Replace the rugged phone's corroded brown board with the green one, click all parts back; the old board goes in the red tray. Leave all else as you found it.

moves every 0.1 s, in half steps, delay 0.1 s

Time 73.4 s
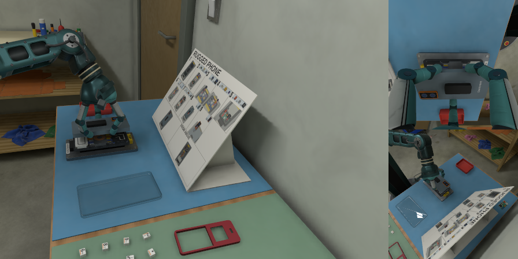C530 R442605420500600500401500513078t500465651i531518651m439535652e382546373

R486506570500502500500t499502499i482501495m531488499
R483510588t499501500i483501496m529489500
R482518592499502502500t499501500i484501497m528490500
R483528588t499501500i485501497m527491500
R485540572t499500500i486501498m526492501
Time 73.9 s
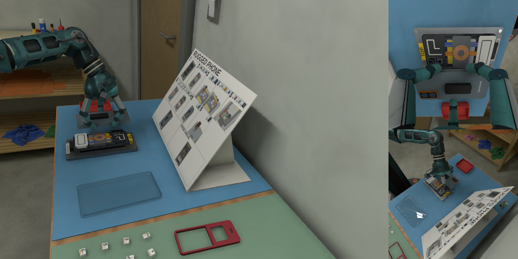C530 R439609440499600499401499514080t500463651i532519651m439535651e388540389

R490548556502502501500t499500500i486501498m526492501
R492544534t499500500i486501498m525492501
R495534519t499500500i486500497m525492501
R497524508t499500500i487500497m525492501
R500516503t499500500i487500497m525493501
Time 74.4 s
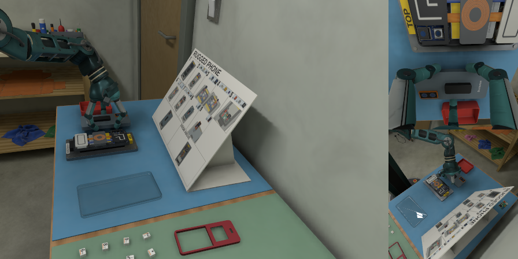C530 R436619451498600500401498515080t500463651i533519652m439535651e392534401

R500508500t499500500i487500497m525493501
Rt499500500i487500497m524493501
Rt499500500i487500497m524493501
Rt499500500i487500497m524493501
Rt499500500i491499498m518494501
Ri497500500m506498501
Ri501500500m499500500
Rt500498500i501501500
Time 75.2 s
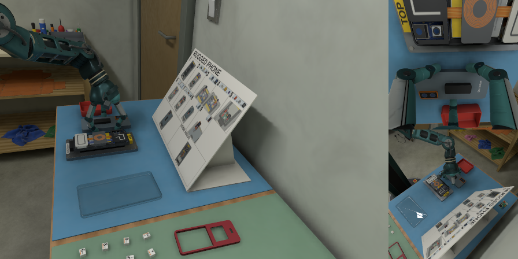C530 R436620451498600500401499515082t500463651i533519652m438536651e392533401

Rt500497500i502501500m499500500
Rt500496500i502501500m499501500
Rt500492500i507504500m496502500
Rt500482501i517510500m492505501
Rt500477501i520512500m491505501
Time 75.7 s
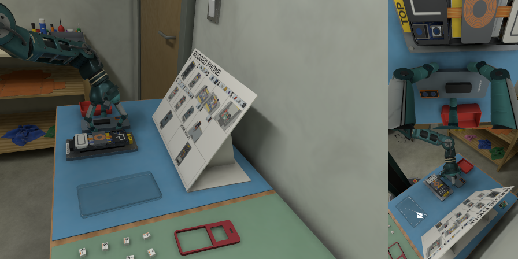C530 R436620451498600500401499515092t500456651i538522652m434538651e392533401

Rt500477501i521512500
Rt500480500i517510500
Rm501500501
hold
hold
